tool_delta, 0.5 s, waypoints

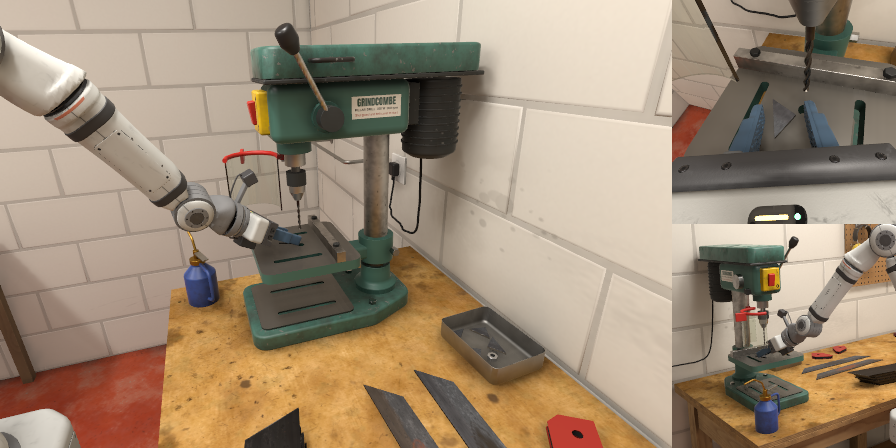R -113 345 788, 67 51 54, 63 0 -78, 42. Camera 533, -1 38 93, 100 3 0

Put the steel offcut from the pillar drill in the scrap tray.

R500500506500500500500
